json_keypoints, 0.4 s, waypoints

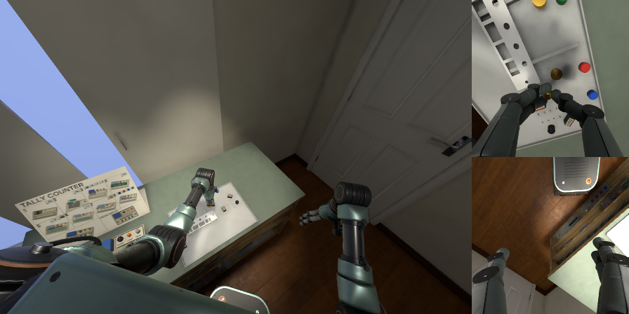R 449 -257 1016, 0 0 -100, 0 100 0, 126, tips 0 -75 146, 12 74 147, -12 74 147. L 519 257 858, 1 0 -100, 94 35 1, 1, tips 0 9 145, 12 -6 146, -12 -12 146. Base. Head 14 46. Camera 127 23 1665, 68 16 -72, 23 -97 0
{"right": {"points": [448.4, -256.7, 1135.7, 448.7, -330.0, 1015.9, 448.7, -183.9, 1015.6], "thumb": [0.0, -74.9, 145.6], "index": [11.5, 73.7, 146.7], "middle": [-11.5, 73.7, 146.7]}, "left": {"points": [518.2, 257.3, 977.5, 529.0, 260.5, 857.6, 509.4, 253.0, 857.5], "thumb": [0.0, 9.1, 144.8], "index": [11.5, -6.0, 146.0], "middle": [-11.5, -11.8, 146.5]}, "base": [0.0, 0.0, 0.000], "head": [0.237, 0.801]}

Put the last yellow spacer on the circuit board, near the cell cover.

{"right": {"points": [450.7, -258.3, 1134.5, 450.7, -331.3, 1014.4, 450.7, -185.2, 1014.6]}, "left": {"points": [520.8, 254.7, 976.9, 530.0, 258.8, 856.9, 511.4, 251.7, 856.9], "thumb": [0.0, 4.7, 142.9], "index": [11.5, -3.9, 144.4], "middle": [-11.5, -5.6, 144.1]}, "base": [-43.3, 44.9, 0.000]}
